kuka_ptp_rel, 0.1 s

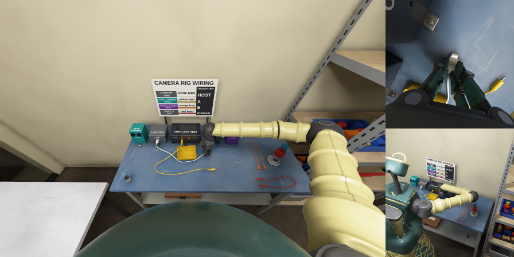R joints 79 40 77 112 -106 -75 146, 636 -95 21, 0 0 -100, -95 -32 0, 17. Torso joints 730. Base. Camera 131 -1 780, 70 0 -72, 0 -100 0

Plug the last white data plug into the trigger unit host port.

PTP_REL {A1 1.01, A2 0.40, A3 0.71, A4 1.71, A5 -0.35, A6 -0.37, A7 -0.25}
GRIP(8.6)
SET_torso({t1 -1.0})
